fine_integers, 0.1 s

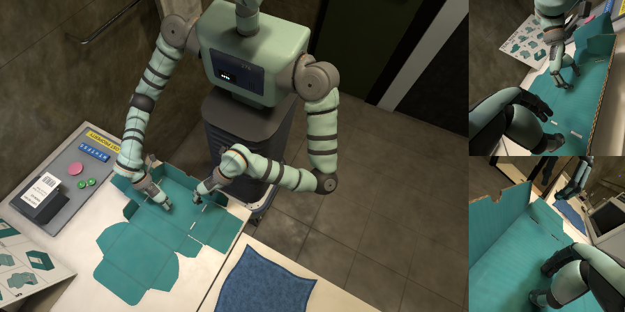R 501 -74 835, -1 0 -100, 26 97 0, 30, tips 13 18 105, 17 61 105, 4 61 105. L 431 65 908, 11 -6 -99, -86 49 -13, 30, tips 13 -18 104, 17 -60 105, 3 -61 105. Base. Camera 656 328 1757, -42 -26 -87, -50 87 -2
50123,-7446,83525,-4127,-31073,-26,3043,1291,1777,10489,1746,6056,10542,371,6103,10518,43092,6452,90847,-15404,26586,-1661,2985,1300,-1815,10408,1725,-6039,10511,328,-6082,10522,0,0,0

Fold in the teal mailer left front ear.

49934,-7460,82429,-4134,-31105,13,2995,1294,1860,10450,1748,6020,10546,373,6108,10516,39770,9158,90554,-15767,26140,-2156,2940,1318,-1810,10405,1722,-6045,10509,331,-6089,10519,0,-5,-2
